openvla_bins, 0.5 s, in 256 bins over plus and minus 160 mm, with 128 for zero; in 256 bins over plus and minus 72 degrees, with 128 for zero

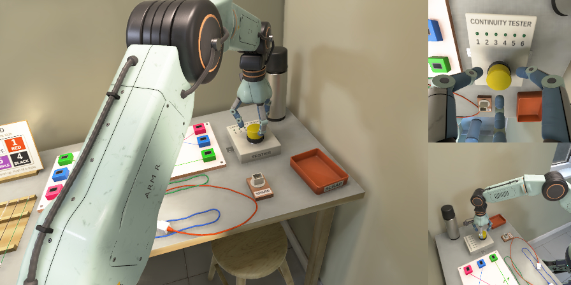R 122 -54 802, 11 79 60, 96 7 -26, 64, tips 0 -40 146, 35 20 146, -35 20 146. Base. Camera 554, -12 -79 -60

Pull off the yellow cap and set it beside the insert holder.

129 138 135 128 128 128 50 128 132 128 118 122 128 130 126 128 128 128 128
